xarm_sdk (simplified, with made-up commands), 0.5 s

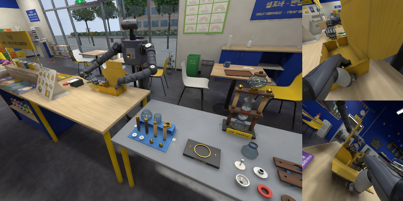R 470 -281 821, 1 56 -83, 2 83 56, 49, tips 15 16 124, 21 79 126, 4 79 125, -12 80 122, -27 82 110. L 442 82 818, -48 -4 -88, 7 99 -9, 3, tips 20 -39 123, 22 -58 126, 4 -57 123, -13 -55 120, -27 -57 109. Base. Camera 1359 948 1394, -75 -42 -51, -47 88 -4
right.set_servo_cartesian([469.9, -281.0, 821.3, 145.7, -0.4, 178.8])
right.set_gripper_position(432)
right.move_thumb(15.0, 15.5, 123.6)
right.move_index(21.0, 79.1, 125.5)
right.move_middle(3.9, 79.5, 125.2)
right.move_ring(-12.2, 80.1, 121.7)
right.move_little(-27.3, 82.2, 109.6)
left.set_servo_cartesian([441.6, 81.9, 818.1, -174.3, -28.1, 173.4])
left.set_gripper_position(26)
left.move_thumb(20.1, -39.5, 122.6)
left.move_index(21.7, -58.2, 125.6)
left.move_middle(3.9, -56.6, 123.3)
left.move_ring(-12.7, -55.2, 120.5)
left.move_little(-27.3, -56.9, 108.5)
base.move(0.0, 0.0, 0.0)

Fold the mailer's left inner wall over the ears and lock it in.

right.set_servo_cartesian([470.0, -281.1, 821.3, 145.7, -0.4, 178.8])
right.set_gripper_position(440)
right.move_thumb(15.0, 14.6, 124.6)
right.move_index(21.0, 79.2, 125.5)
right.move_middle(3.9, 78.6, 124.7)
right.move_ring(-12.3, 79.9, 121.7)
right.move_little(-27.2, 82.1, 109.6)
left.set_servo_cartesian([441.8, 81.4, 817.4, -174.4, -28.1, 173.4])
left.set_gripper_position(101)
left.move_thumb(20.3, -34.5, 123.5)
left.move_index(22.3, -63.0, 125.9)
left.move_middle(3.8, -61.3, 123.8)
left.move_ring(-12.7, -59.4, 120.6)
left.move_little(-27.3, -61.1, 108.5)
